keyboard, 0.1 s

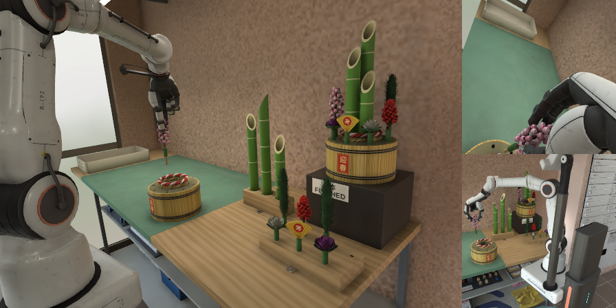R -276 126 1065, 1 100 -2, -19 2 98, 31, tips 22 39 177, 34 91 178, 9 93 178, -14 60 82, -31 58 74. Base. Camera 461, -2 23 97, 100 7 0

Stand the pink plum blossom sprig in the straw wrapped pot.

> a9 f16 w4 q1 x14 thumb 1 0 0
